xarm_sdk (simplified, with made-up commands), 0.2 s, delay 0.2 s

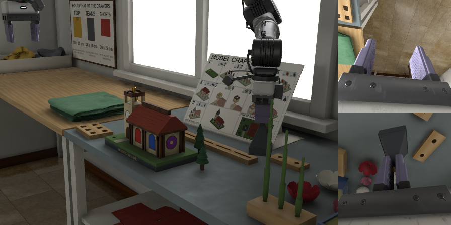R -297 -144 164, 0 0 -100, 57 -82 0, 8. L 260 290 358, 0 0 -100, 2 100 0, 62. Base. Camera -982 709 459, 76 -59 -26, -61 -79 1
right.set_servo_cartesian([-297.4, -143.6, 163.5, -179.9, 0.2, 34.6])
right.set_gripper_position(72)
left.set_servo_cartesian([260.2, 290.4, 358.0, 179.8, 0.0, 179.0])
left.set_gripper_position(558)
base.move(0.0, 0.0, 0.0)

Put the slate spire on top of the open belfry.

right.set_servo_cartesian([-205.5, -112.9, 203.0, -180.1, -0.3, 46.7])
right.set_gripper_position(0)
left.set_servo_cartesian([260.0, 290.7, 357.8, 179.8, 0.0, 179.0])
base.move(-0.1, 0.0, 0.0)
